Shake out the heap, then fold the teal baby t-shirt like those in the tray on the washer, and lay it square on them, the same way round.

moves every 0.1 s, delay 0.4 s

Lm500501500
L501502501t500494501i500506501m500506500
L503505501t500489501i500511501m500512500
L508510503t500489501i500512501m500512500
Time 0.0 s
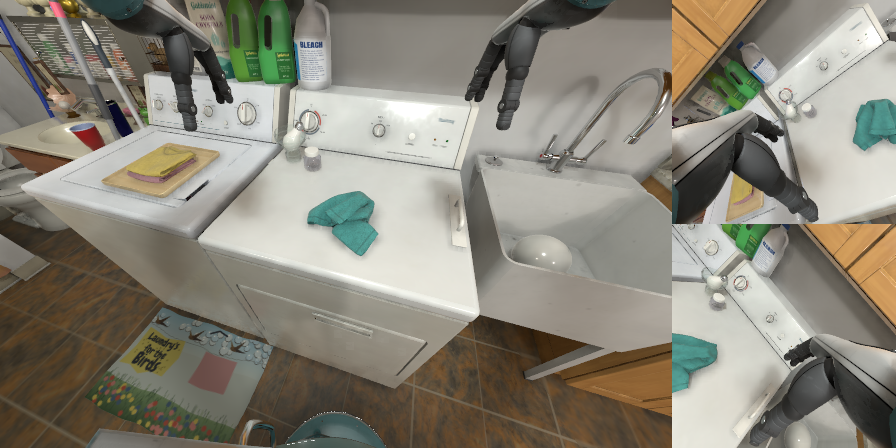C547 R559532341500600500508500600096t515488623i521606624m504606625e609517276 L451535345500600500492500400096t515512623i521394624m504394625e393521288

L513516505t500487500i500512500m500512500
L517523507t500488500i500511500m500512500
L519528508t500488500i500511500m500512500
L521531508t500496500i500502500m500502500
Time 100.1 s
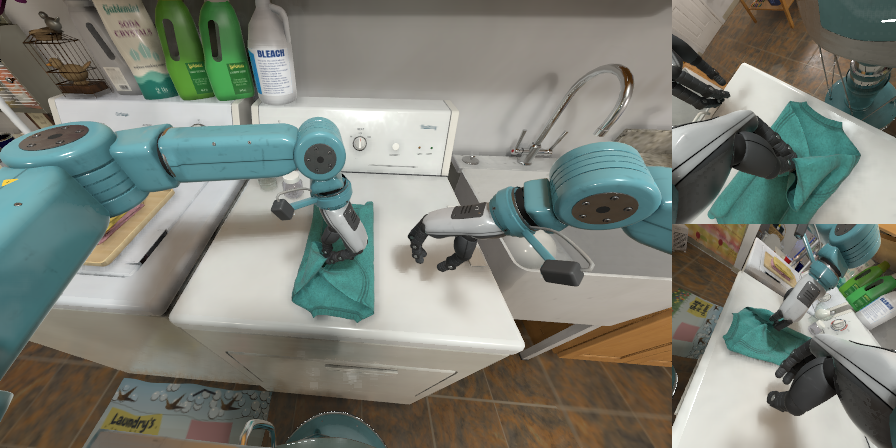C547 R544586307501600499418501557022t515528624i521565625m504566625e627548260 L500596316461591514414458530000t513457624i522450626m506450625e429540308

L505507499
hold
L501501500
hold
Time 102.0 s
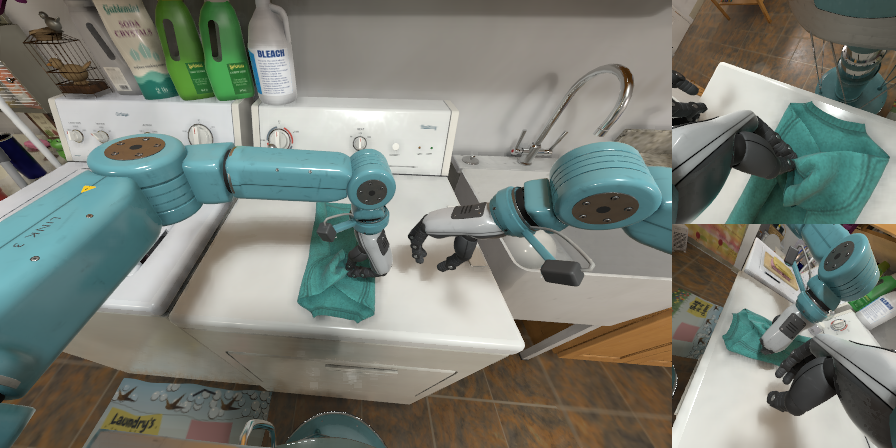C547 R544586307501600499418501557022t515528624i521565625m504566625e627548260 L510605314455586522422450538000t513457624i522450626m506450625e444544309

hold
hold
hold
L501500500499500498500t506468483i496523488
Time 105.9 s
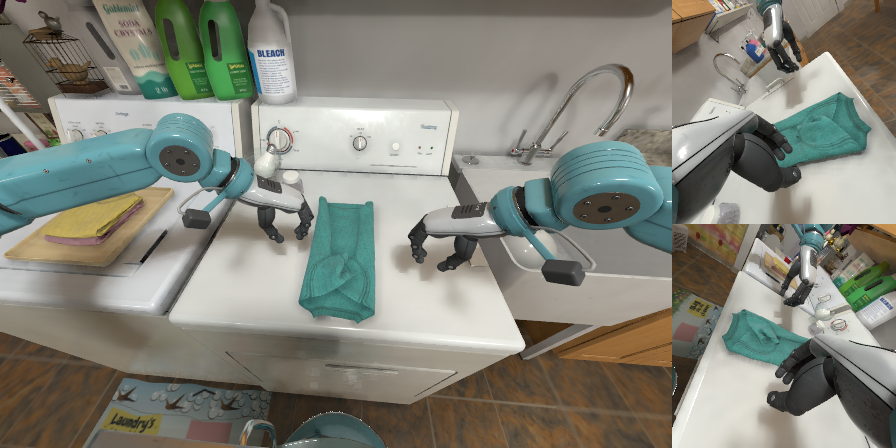C547 R544586307501600499418501557022t515528624i521565625m504566625e627548260 L477586323500600501407500464022t515472624i521434625m504434625e388545287

hold
R499500504500501500500t500497500i500503500m500503500 L501500503499498501500t500504500i500496500m500496500
R497500509500502500500t500491500i500509500m500508500 L503500506499497501500t500509500i500491500m500491500
R495501517500504500500t500491500i500510500m500509500 L507500513500496500500t500509500m500491500
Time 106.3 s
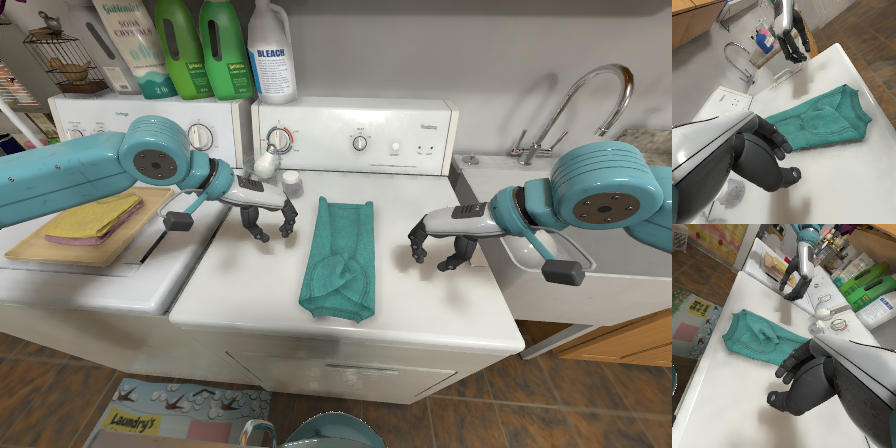C547 R544586307501600499418501557022t515528624i521565625m504566625e627548260 L471586323500600501410501457022t515472624i521434625m504434625e384545283

R492501524500506500500 L509501519500494500500
R489501532500509500500t500497500e484498523 L512501523500491500500e515497515
R488501536500510499500 L513501527500490501500
R488501537500510499500 L514501528500489501500
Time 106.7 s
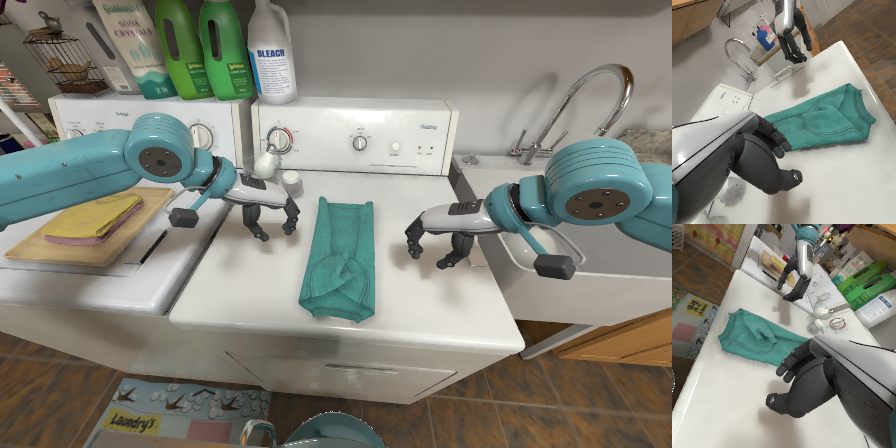C547 R543586310501600499419501559033t515523624i521571626m504571625e626548262 L472586325500600500411500455034t515478624i521428625m504428625e385545284

R488502537500510500500 L513502528500489500500
R487503537500511500500 L513502528500489500500
R487503536500511499500 L512503528500489500500
R487503535500510499500 L512504528500489501500
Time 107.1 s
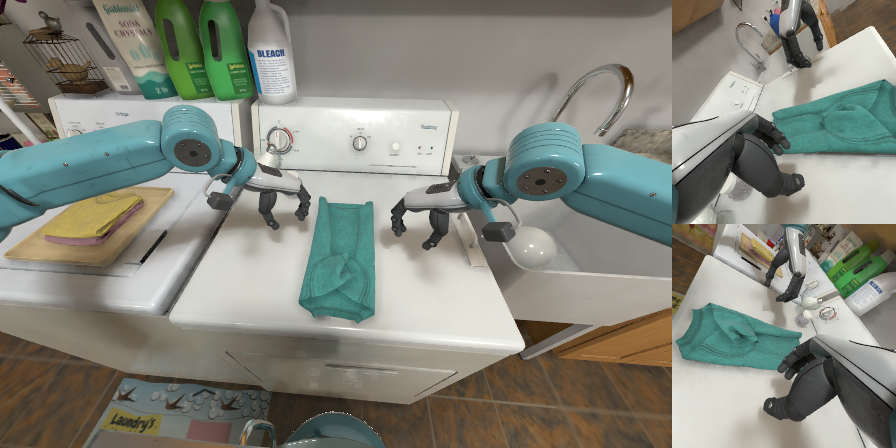C547 R539586323501600498427502568042t515519624i521576626m504575625e620548271 L477586336499600499417499444041t515481624i521425625m504425625e391544290

R487504534500510500500 L512504527500490501500
R488505534500510500500 L512504526500490501500
R488505533501511499500 L511505526500489500500e522498511
R488506533500511499500 L510507526500489500500e522498510
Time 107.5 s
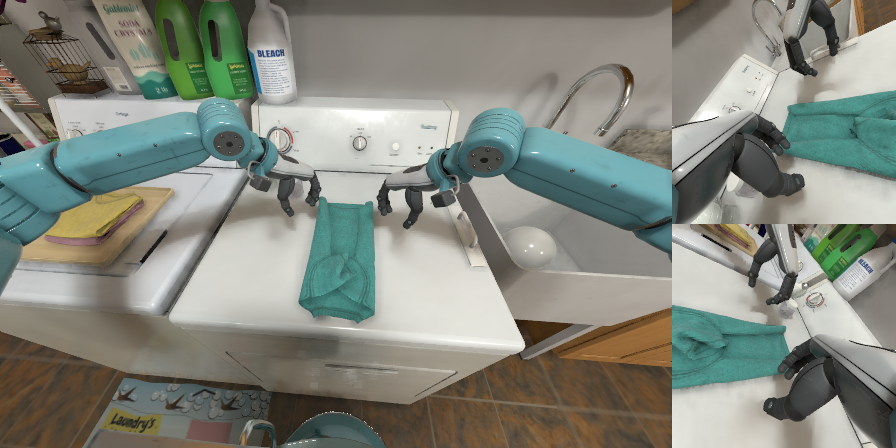C547 R534587339502600497439503579042t515518624i521576626m504575625e610548281 L482588347499600498428498431041t515481624i521425625m504425625e400545297

R488508532500510499500 L510509526500490501500
R488513531500510499500e470500513 L510514526500491501500
R489518530499510499500e469501511 L509518525500492501500
R490520526499508500500 L507518521499493501500
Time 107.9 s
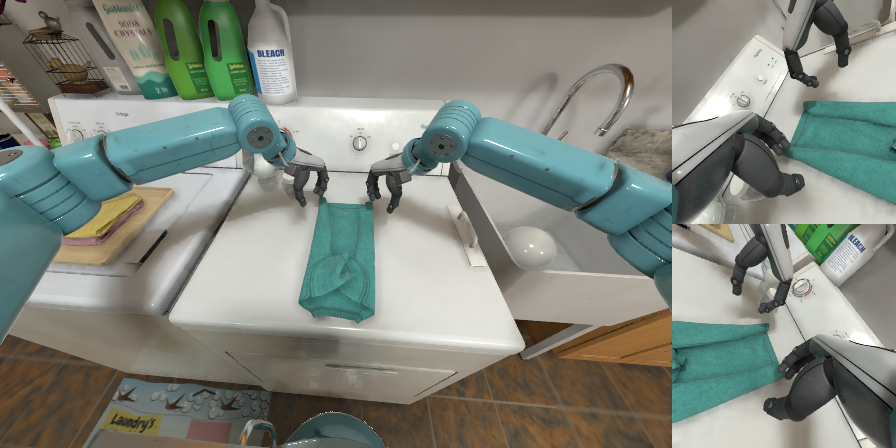C547 R528589353502600496451504587042t515518624i521576626m504575625e598549289 L487590359498600496439496420041t515481624i521425625m504425625e410545302

R491519520500507500500 L506516517499494500500
R494514514500505500500 L504512512500495500500
R497508509500503500500 L502507507
R499504504 L501504503
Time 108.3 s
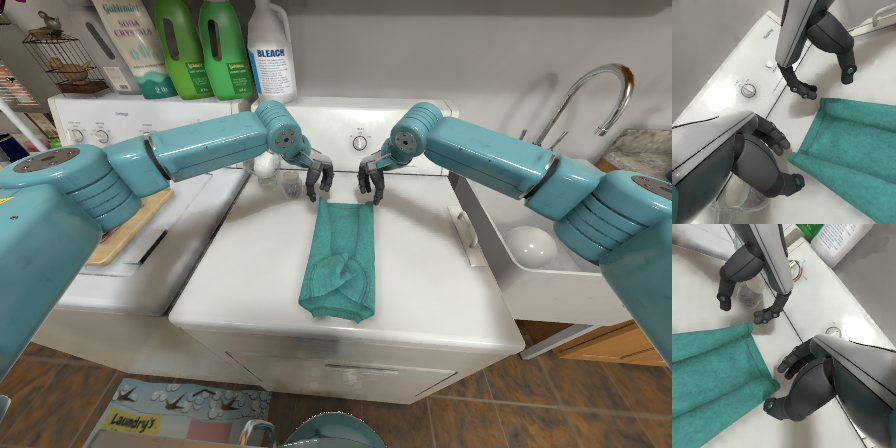C547 R523595366502600493464507593042t515518624i521576626m504575625e585549295 L491596369497600495450494414041t515481624i521425625m504425625e421546306

hold
hold
R500500500 L500500500500499500500
hold
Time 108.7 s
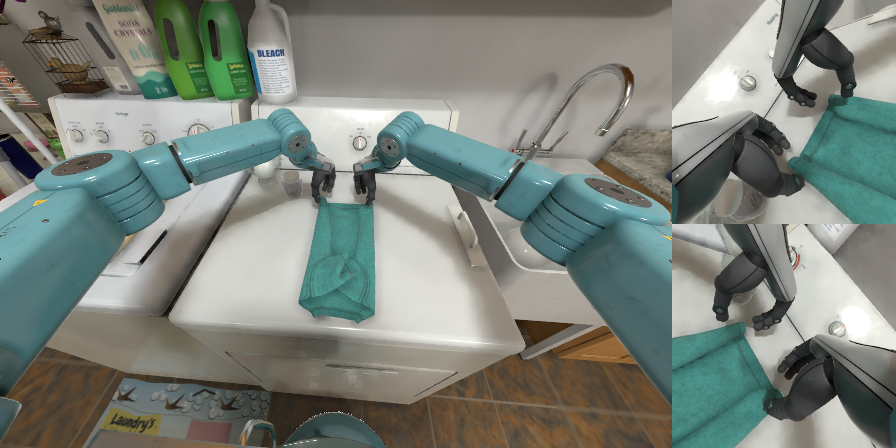C547 R521600371502600492470508595042t515518624i521576626m504575625e576551297 L492600374497600494455493411041t515481624i521425625m504425625e427549307

hold
R500502501 L500502500
R501505501 L501504501
R501508501 L501508501
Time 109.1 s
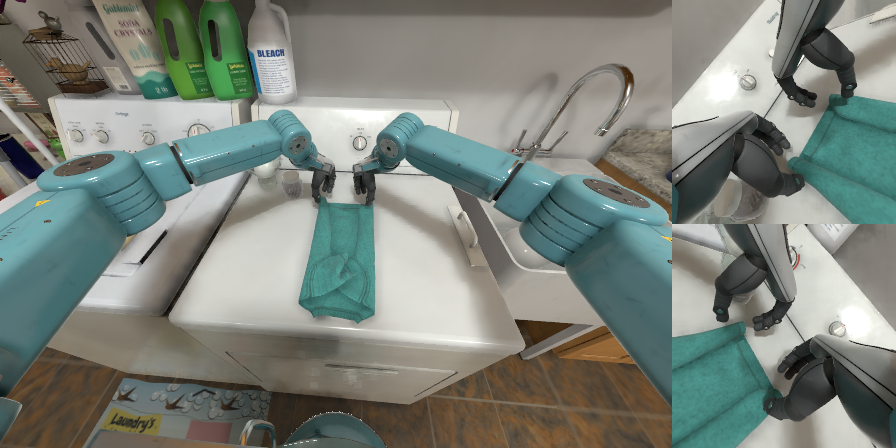C547 R521600371502600493470507595042t515518624i521576626m504575625e576551297 L492601374497600494456493411041t515481624i521425625m504425625e428549307

R502509501 L501509501
R501510501 L501510501
R500511500 L502510501
R499511500 L503511500
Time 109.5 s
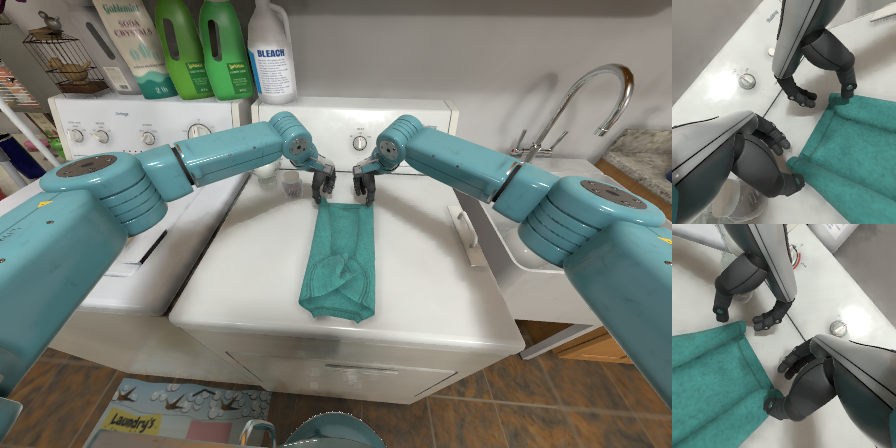C547 R521602372502600493470507595042t515518624i521576626m504575625e576552297 L493602374497600494456493411041t515481624i521425625m504425625e428549308

R500510500 L502511499
R500508500 L501508500
R500506500 L501506500
R499504500
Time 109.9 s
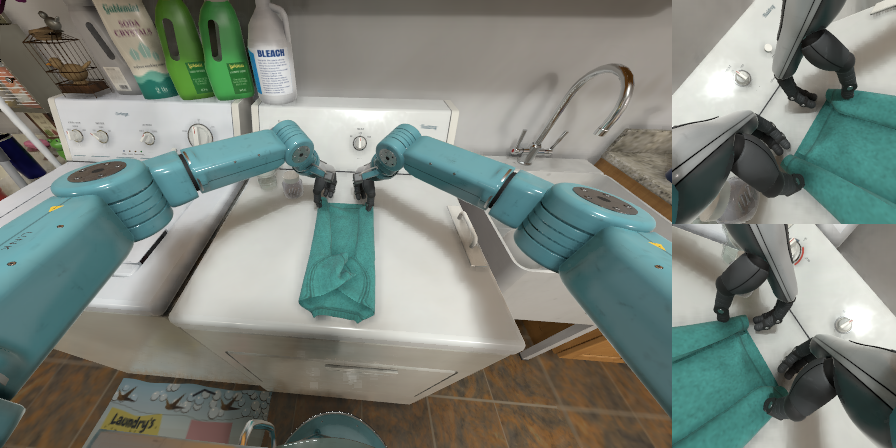C547 R522606372502600493470507595042t515518624i521576626m504575625e575554297 L493606374497600494456493411041t515481624i521425625m504425625e429551307

hold
Li500499500
Li500499501
R500503499t500504500i500498500m500497500 Lt500497500i500501501m500502500
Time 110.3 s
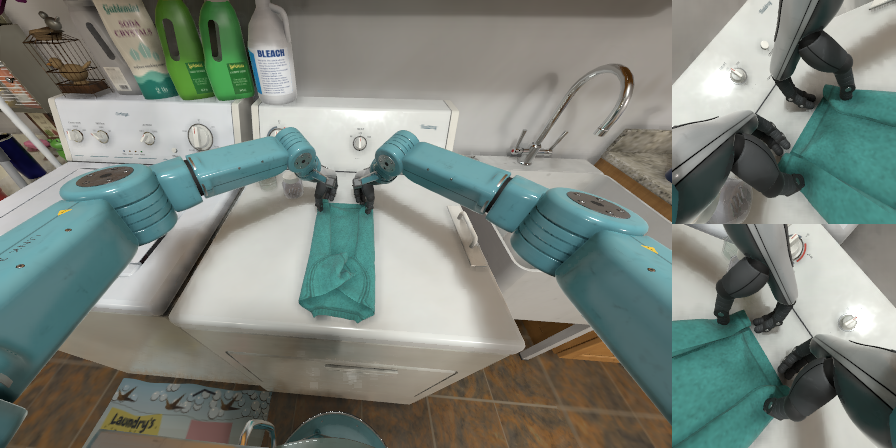C547 R522609372502600493470507595042t515518624i521575625m504575625e575556297 L494609375497600494456494410041t515482624i521425625m504425625e430553308

R500503498t500506500i500495500m500495500 L500502499t500495500i500503500m500504500
Rm500495500 L500503498i500505500m500504500
R500503497t500505500i500495500m500495500 L500503497t500496500m500504500
R500503496t500504500i500495500m500495500 L499503497t500496500i500504500m500504500
R500503496t501504500i500495500m500495500 L499503496i500505500m500504500
R500503497t501504500i500495500m500495500 L499503496t500496500m500504500
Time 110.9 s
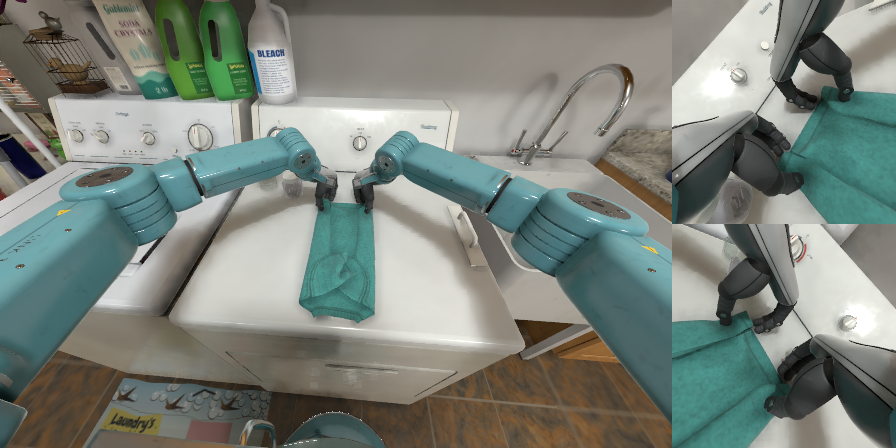C547 R521609372502600494470507595035t515522624i521573625m504571625e575556297 L494609374497600495456494410036t515479624i521427625m504428625e430553307

R500503497t501504500i500495500m500495500 L499503496t500496500i500505500m500504500
R500503496t501504500i500495500m500495500 L499503496i500505500m500504500
R500503496t501504500i500495500m500495500 Lt500497500i500505500m500504500
R500503497t501504500i500495500m500495500 L500502497t501497500i500505500m500504500
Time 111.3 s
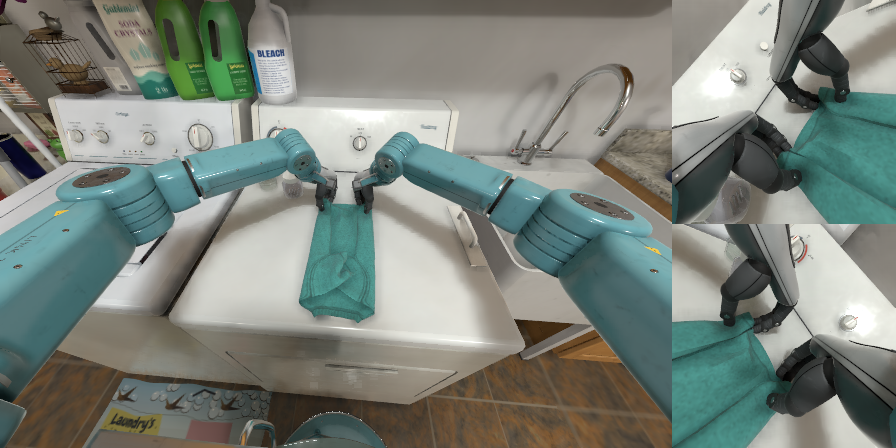C547 R521609371502600493470507595025t514526624i521567625m504565625e576556296 L494609373497600495456494410027t515474624i521432625m504432625e429553307

R500503497t500504500i500495500m500495500 L500502496t501497500i500505500m500504500
R500503496t500504500i500494500m500494500 L499503496t501497500i500505500m500505500
R500503496t501505500i500494500m500494500 L499503497t500497500i500506500m500505500
R500503497t501505500i500493499m500493499 L499503497t500497500i500506499m500505500
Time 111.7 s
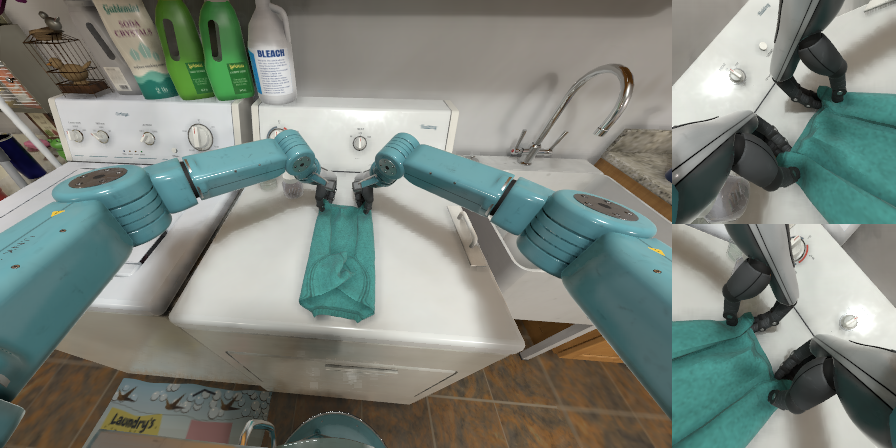C547 R521609370502600493470507595015t515531624i521561626m504560626e577556296 L494609372497600494456494411018t514470624i521437625m504437625e428553307

R500503498t501505500i500492499m500493499 Lt500496500i500507499m500505500
R500504498t501501500i500492499m500493499 L499503498t500496500i500506499m500505500
Ri500492498 Lt500496500i500506500m500505500
R501504499t502517495i499489496m500493496 Lt500495500i500506499m500506500
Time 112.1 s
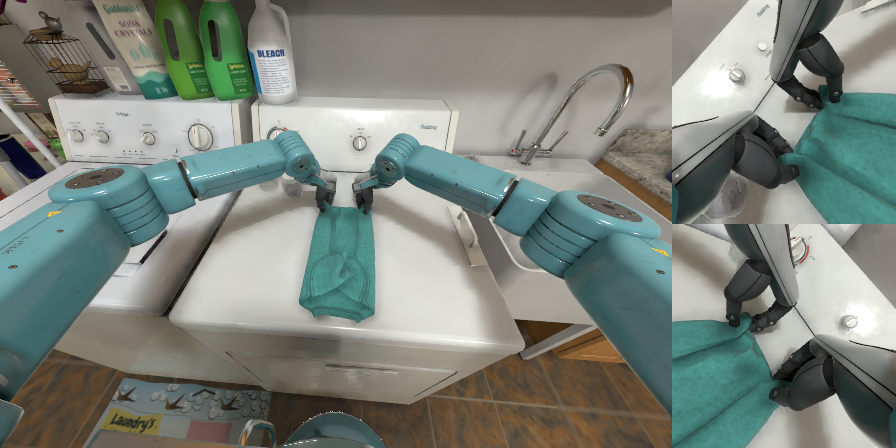C547 R521609368502600493470507595006t514534625i521556626m504554627e578556296 L494609371497600494456494411009t515467624i521443626m504443625e427553307

Rt504531489i498482492m501490494 Lt500499500i500507498m500506499
Rt505540482i497477488m501487492 Lt501491498i499508498m500504498
Lt502477492i498516494m501508495
Lt504466485i497523489m501511493
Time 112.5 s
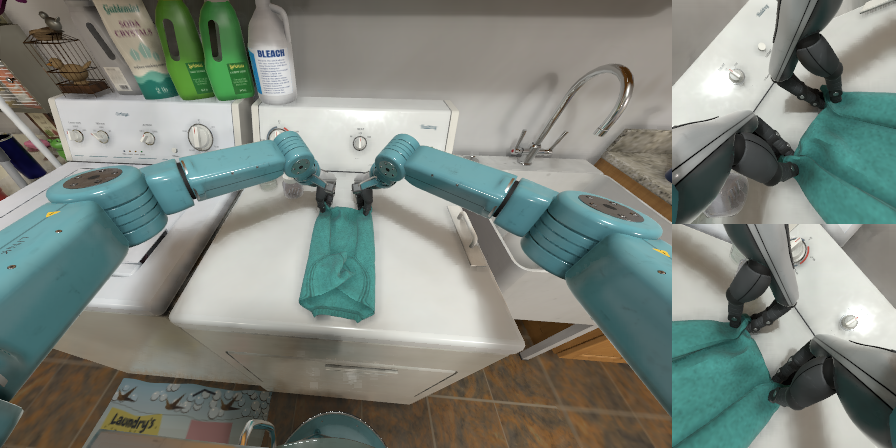C547 R521608368502600493470507595004t514532625i521551626m504550627e578556296 L494609370497600494456494411003t515466625i521447626m504447626e426553307

Lt505463482i498524488m501513493
hold
hold
R500500499 L499499499500500500500t504463482
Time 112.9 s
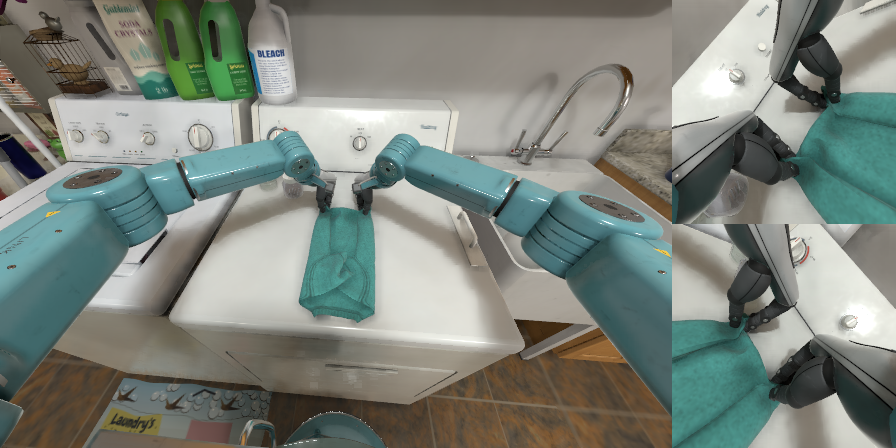C547 R521608368502600493470507595001t515535625i521550626m508552627e578556296 L494609370497600494456494411001t515466625i520450625m504450626e426553307

R500496498501500500500 L499495498501500500500e495494500
R500488497503500500500 L498487497502500499500i497524487
R500480494503500501500t505537482e511489499 L498480494503500499500
R500476491503500501500 L498476491503500499500
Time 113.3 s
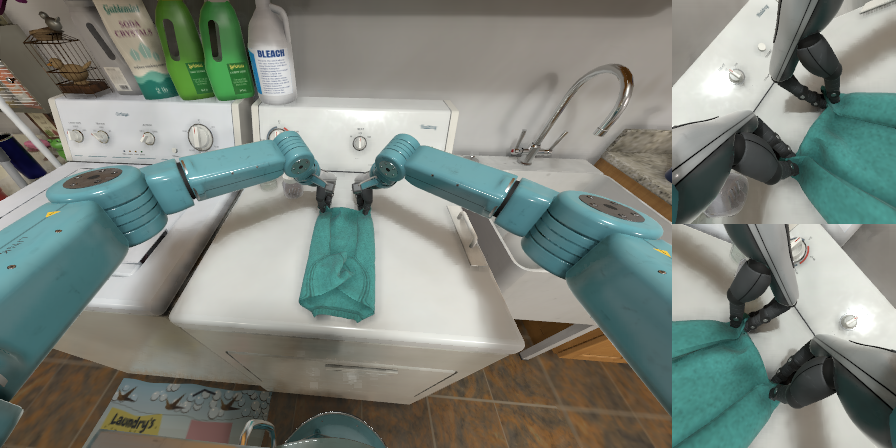C547 R521608368502600493470507595001t515535625i522550626m508552627e578556296 L494609370497600494456494411000t515465625i521450626m503451625e426553307

R500477489502500501500 L498477489502500499500
R500478487502500501500 L497478487502500499500
R499479485502500501500 L497480485502500499500
R499481483503500501500 L497481483502500499500
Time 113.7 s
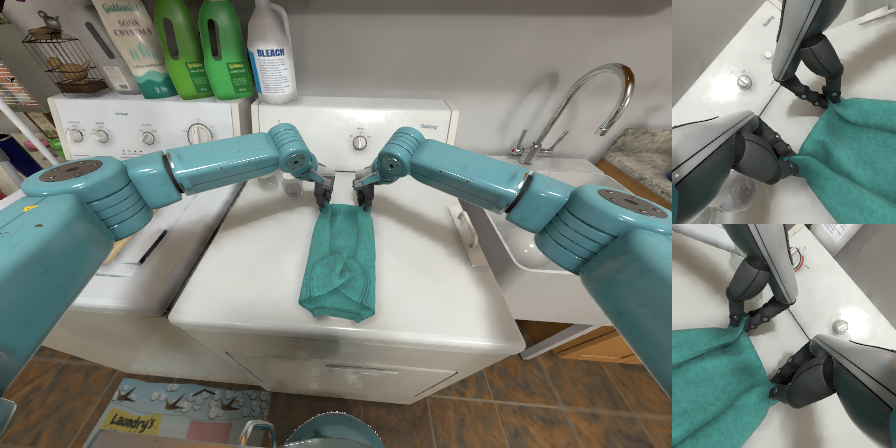C547 R521602366501600497470504595001t515535625i522550626m508552627e581554295 L493602368498600498456497410000t515464625i522450626m503451625e423550306

R498483482503500501500 L497483482503500498500
R498485481503500501500 L497485481503500498500
R498487480503500501500 L498487480503500499500e488492495
R498491484502500500500 L498491484502500499500
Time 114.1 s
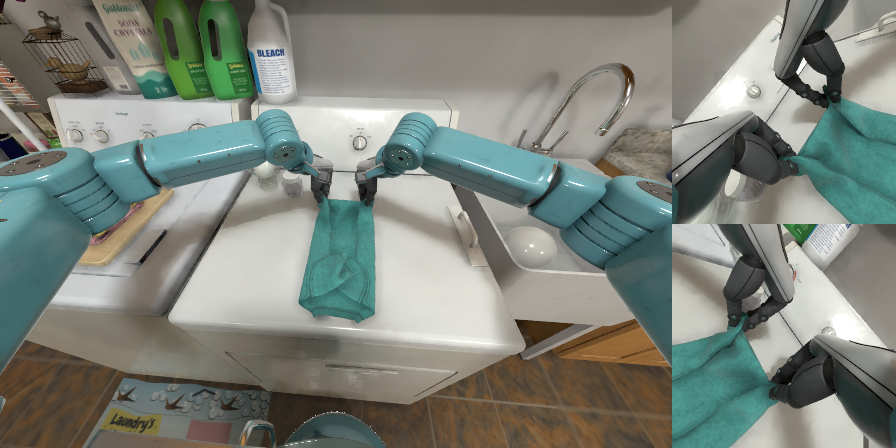C547 R520593360500600500470500596001t515535625i522550626m508552627e587550294 L492593362500600501456501410000t515464625i522450626m503451625e417547305

R499494489501500500500 L499495489
L499498495500501500500
hold
R501500500 L500500500500500500500
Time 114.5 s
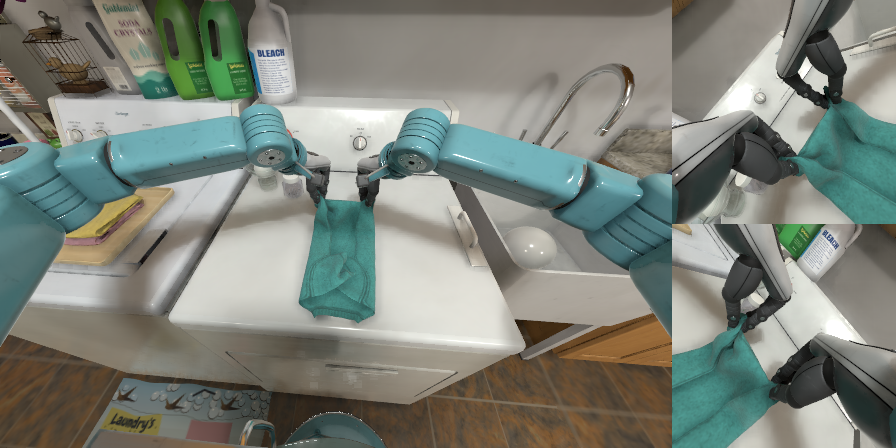C547 R520587352498600506471494595001t515535625i522550626m508552627e592548292 L491587354502600506456507410000t515464625i522450626m503452625e411544303

hold
Li496524488
hold
hold
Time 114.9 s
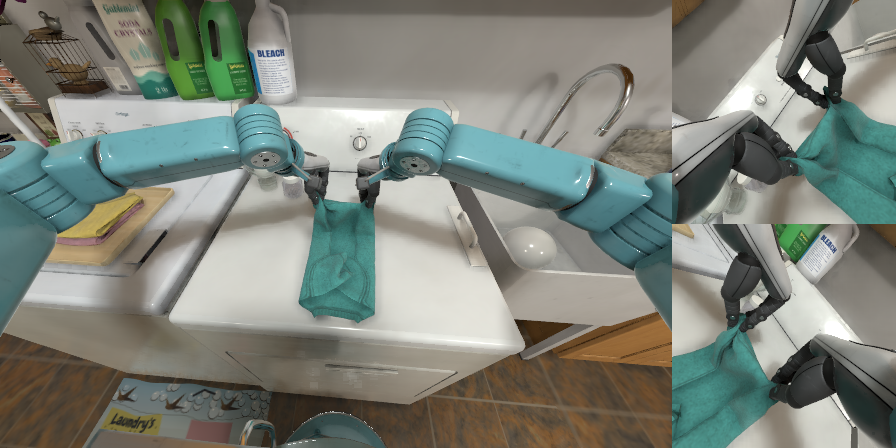C547 R519586350498600506471494595001t515535625i522550626m508552627e593548292 L491586352503600507455507411000t514464625i522450626m503451625e409543302

Lt506464483m502511494 B499500500
B491500500
B477500500
R499498497501500500500 B462500500
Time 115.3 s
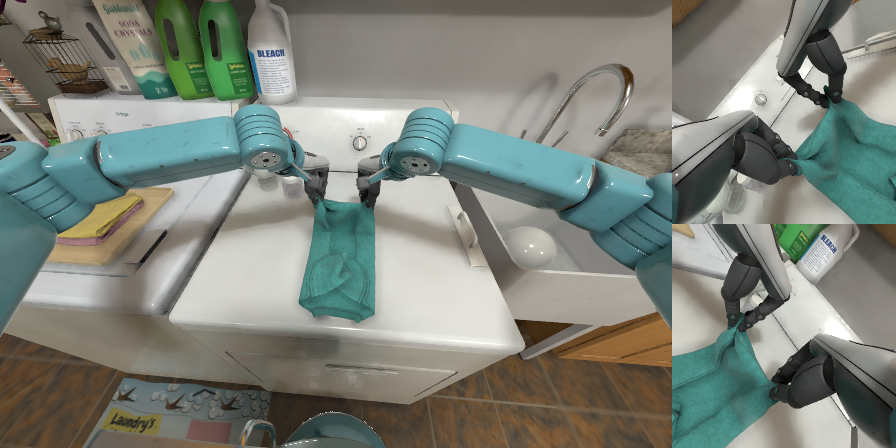C547 R519586350498600506471494595001t515535625i522550626m508552627e593548292 L491586352503600507456507411000t514464625i522451625m503452625e409543302

B451500500
R500499498 B448500499
B453500499
B464500500
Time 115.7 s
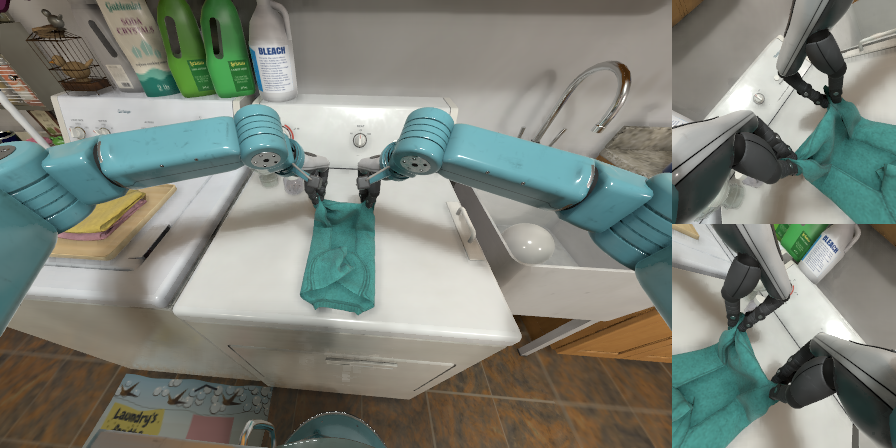C547 R519586350498600505471494595001t515535625i522550626m508552627e593547293 L491586352503600506456507411000t514464625i522451625m504452626e410543303

B478500500
hold
hold
hold
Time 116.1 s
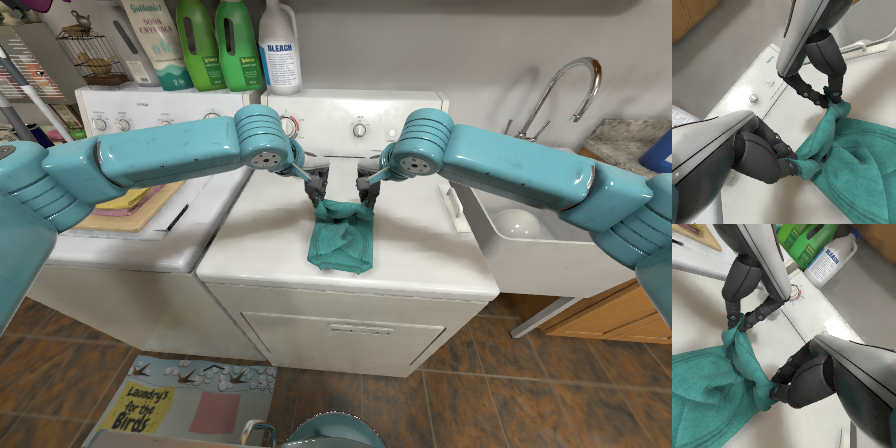C547 R519586350498600507471493595001t515535625i522550626m508552627e593548294 L491586353503600507456507411000t514464625i522451625m504452626e410543305

hold
hold
hold
hold
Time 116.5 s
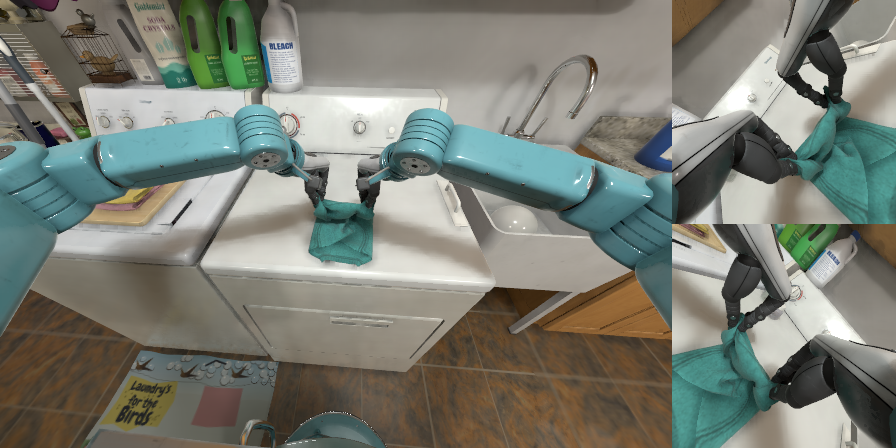C547 R519586350498600506471493595001t515535625i522550626m508552627e593548291 L491586352503600507456507411000t514464625i522451625m504452626e409543301

R500501498501500500500 L500501497501500499500
R499502494502500501500 L499502493502500499500
R499504489504500502500 L498504489504500498500
R499507485506499502500 L497507486505500497500
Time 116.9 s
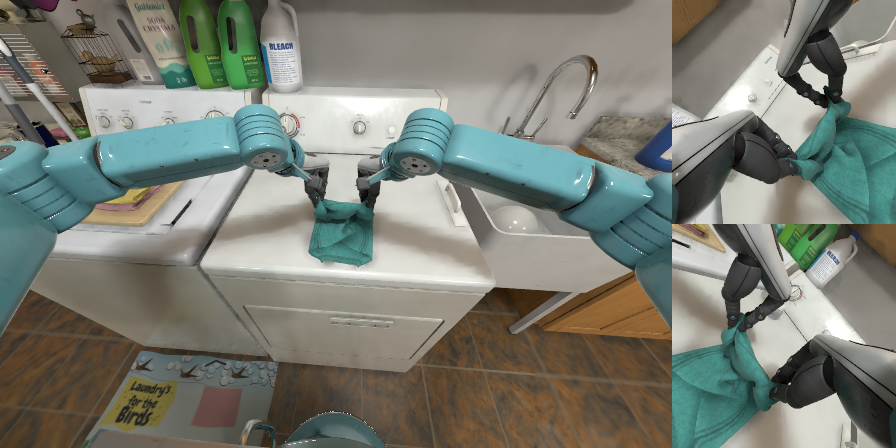C547 R519586350498600506471493595001t515535625i522550626m508552627e593548292 L491586352503600507456507411000t514464625i522451625m504452626e409543302

R499509483507499502500 L497510484506500497500
R499511483507500502500 L497511483506500497500
R499512483507500502500 L498512483506500497500
R499514483506500502500i497477488 L498514483506500497500
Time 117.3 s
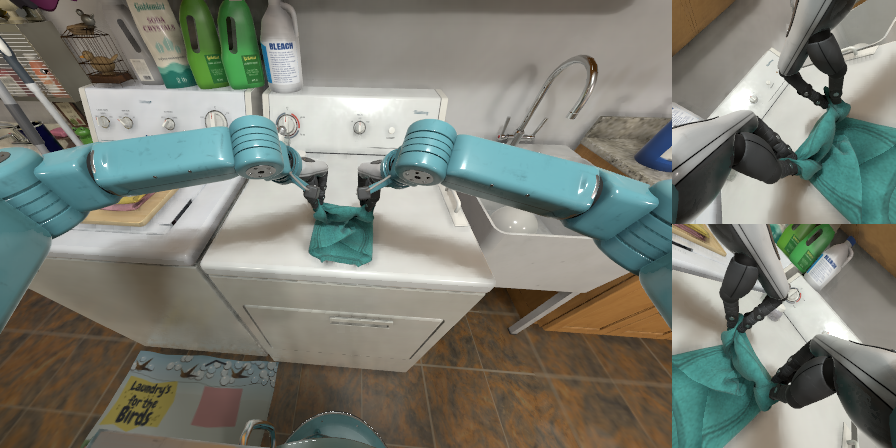C547 R519587347497599511471489595001t515535625i522550626m508552627e595549291 L491587349505599511456512411000t514463625i522451625m504452626e407545301

R499516484506500502500 L498516483506500497500
R499517484507500502500 L498517484506500497500m501512493
R499517485506500502500 L499517487506500497500
R499517488505500502500e504513493 L499517489505501498500
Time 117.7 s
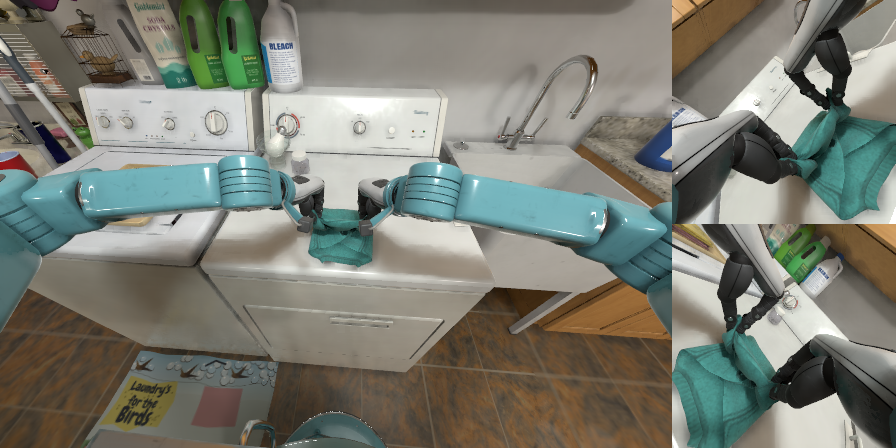C547 R518592340494598521471478593001t515535625i522551626m508553627e599554288 L490592342510598520457522413000t514463625i522451625m504452626e402550298

R500514493 L499514492503500498500
R500510496502500501500 L500509495
R500505498 L500505498501500500500
hold
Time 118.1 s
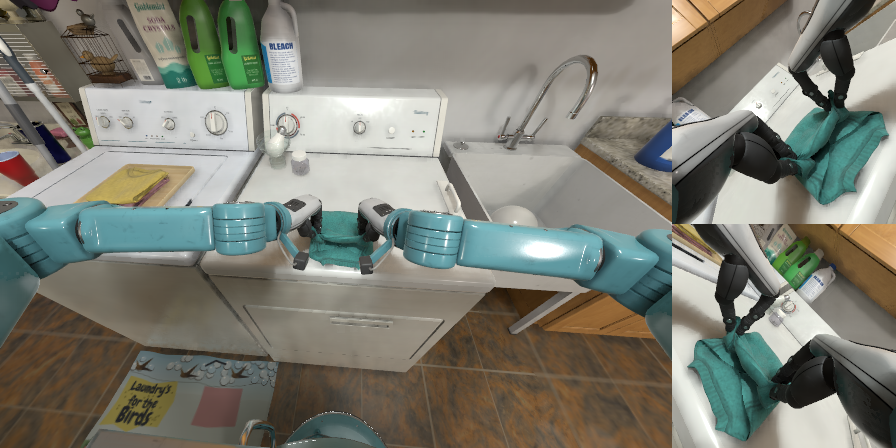C547 R518599334491595530472469591001t515536625i521551626m508553627e602562284 L489599337514595528458532415000t514463625i522451625m505452626e399557294

hold
hold
hold
L500500501
